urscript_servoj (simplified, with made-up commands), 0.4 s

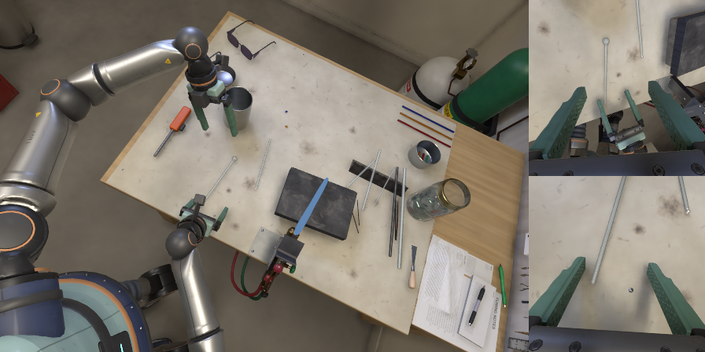R joints 56 -19 -90 71 -153 61 49, 387 278 775, 43 49 -76, 76 -65 1, 80. L joints 58 70 -39 78 -81 98 52, 458 430 943, 14 -40 -90, 69 -61 38, 80. Torso joints 288. Camera 340 54 1644, 25 28 -93, 93 -34 15
right: servoj([0.9726, -0.3302, -1.5749, 1.2417, -2.6781, 1.0626, 0.8488])
right: rq_move(0)
left: servoj([1.0111, 1.2270, -0.6793, 1.3594, -1.4154, 1.7044, 0.9035])
left: rq_move(0)
set_torso([0.288])

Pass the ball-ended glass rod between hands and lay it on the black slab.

right: servoj([0.9707, -0.3267, -1.5764, 1.2454, -2.6803, 1.0621, 0.8508])
right: rq_move(45)
